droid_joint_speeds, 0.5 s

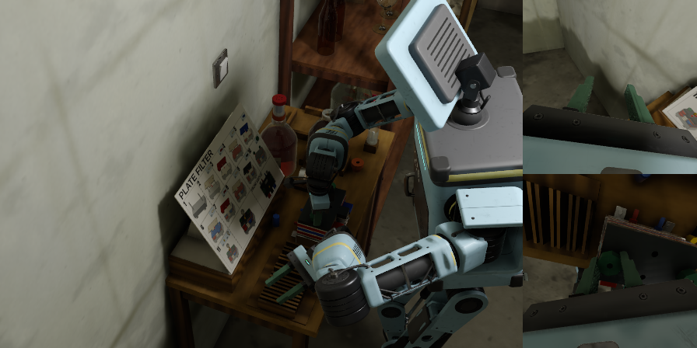R joints 54 26 -65 116 -126 107 67, 338 -93 124, 0 -1 -100, 14 -99 1, 32. L joints 93 29 -124 122 15 -112 -46, 450 220 190, 80 47 -38, 50 -86 0, 50. Torso joints 510. Base. Camera 448 1156 1544, 3 -71 -71, -100 -4 0

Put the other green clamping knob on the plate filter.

[0.00, 0.00, 0.01, 0.00, 0.01, 0.00, 1.86, 0.76, 0.00, 0.00, 0.00, 0.00, 0.00, 0.00, 0.00, 0.54, -0.001, 0.000, 0.000, 0.000]
